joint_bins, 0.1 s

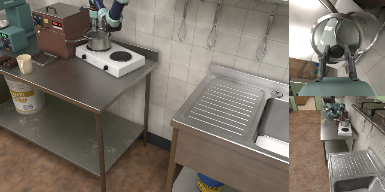R joints -107 30 85 0 -111 -55, -148 494 220, -2 6 -100, 32 95 5, 39. Torso joints 498. Base. Camera -174 -1373 932, 17 81 -56, 98 -18 4

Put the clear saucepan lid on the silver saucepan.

134 140 106 130 135 123 79 128 128 128 128
